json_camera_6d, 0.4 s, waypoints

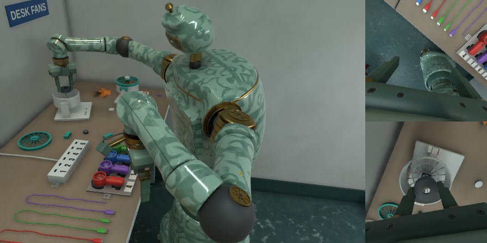R -558 -159 1304, -7 86 51, 76 -28 58, 47. L -112 152 709, -6 85 52, -35 -50 79, 110. Base. Camera 707, 7 -85 -51
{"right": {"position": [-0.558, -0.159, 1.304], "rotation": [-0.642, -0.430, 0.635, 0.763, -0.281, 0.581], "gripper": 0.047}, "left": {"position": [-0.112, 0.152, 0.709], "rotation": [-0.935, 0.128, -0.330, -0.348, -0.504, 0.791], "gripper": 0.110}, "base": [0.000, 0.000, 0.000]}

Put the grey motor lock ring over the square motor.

{"right": {"position": [-0.559, -0.155, 1.307], "rotation": [-0.640, -0.433, 0.634, 0.765, -0.280, 0.580], "gripper": 0.038}, "left": {"position": [-0.112, 0.152, 0.709], "rotation": [-0.935, 0.128, -0.330, -0.348, -0.504, 0.790], "gripper": 0.110}, "base": [0.000, 0.000, 0.000]}
